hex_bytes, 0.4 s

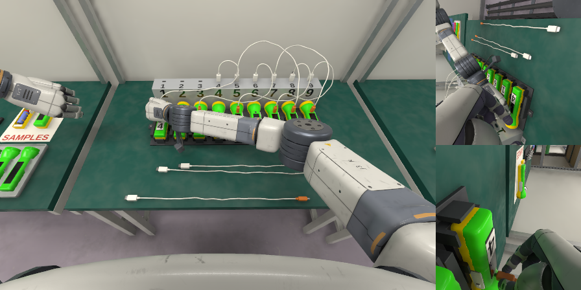R -209 535 535, -4 57 82, -100 -6 -1, 0, tips 13 38 124, 16 59 126, 7 45 62, -10 43 56, -22 42 51. L -401 388 388, -1 80 60, -93 -22 28, 13, tips 15 -27 124, 16 -67 125, 6 -43 74, -10 -41 66, -21 -39 59. Base. Head 0 55. Camera 605, 0 82 57, 100 0 0

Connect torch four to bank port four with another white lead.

8037FC8047DF805808FFF800800800800800800800800800800800800800800800800800800800800800DBA800800800800800800800800800800800800800800800800800800800800
